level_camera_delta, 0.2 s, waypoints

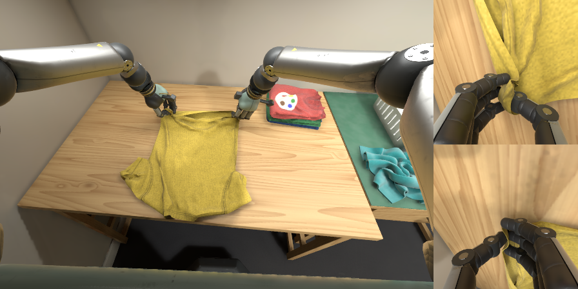R 93 548 591, -26 92 30, -3 30 -95, 0, tips 0 -6 143, 23 2 144, 0 11 148, -23 3 144. L -205 547 602, 25 93 28, -37 36 -86, 0, tips 0 4 142, 23 -3 144, 0 -12 147, -23 -3 144. Base. Head 2 52. Camera 599, 0 79 61, 100 0 0

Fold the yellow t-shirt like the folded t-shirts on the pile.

R501498498500500500501t500508496i500500500m500490496r500500499 L500498498500500500501t500495498i500500499m500509497r500499500
